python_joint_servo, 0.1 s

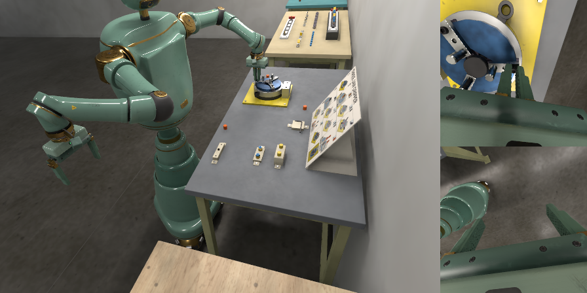R joints 83 17 78 118 39 139 -7, 162 -579 274, 0 0 -100, 0 -100 0, 110. L joints 38 85 -56 110 103 -86 -42, 341 460 103, -1 0 -100, -100 4 1, 9. Torso joints 419. Base. Camera 855 -909 805, -40 67 -63, 89 44 -10
right.servo_j([1.448, 0.300, 1.353, 2.056, 0.673, 2.431, -0.122])
right.gripper.move(0.110)
left.servo_j([0.669, 1.490, -0.976, 1.927, 1.805, -1.492, -0.729])
left.gripper.move(0.009)
torso.move(0.419)
base.move(0.000, 0.000, 0.000)

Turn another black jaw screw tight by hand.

right.servo_j([1.448, 0.302, 1.354, 2.055, 0.674, 2.431, -0.122])
left.servo_j([0.653, 1.491, -0.960, 1.929, 1.805, -1.489, -1.241])
left.gripper.move(0.000)
